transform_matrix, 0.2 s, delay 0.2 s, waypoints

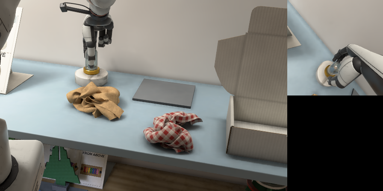R 822 -172 92, -1 2 -100, 100 8 -1, 68, tips 21 22 177, 34 111 178, 9 111 178, -14 58 92, -31 56 84. Camera -462 -235 531, 91 -10 -41, -8 -99 6
matrix: -0.083 0.997 -0.009 0.822 0.996 0.083 0.016 -0.172 0.016 -0.007 -1.000 0.092; gripper: 0.068; thumb: 0.021 0.022 0.177; index: 0.034 0.111 0.178; middle: 0.009 0.111 0.178; ring: -0.014 0.058 0.092; little: -0.031 0.056 0.084

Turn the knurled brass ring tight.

matrix: -0.107 0.994 -0.003 0.803 0.994 0.107 0.023 -0.167 0.023 -0.001 -1.000 0.186; thumb: 0.021 0.021 0.177; ring: -0.014 0.057 0.094; little: -0.030 0.056 0.084
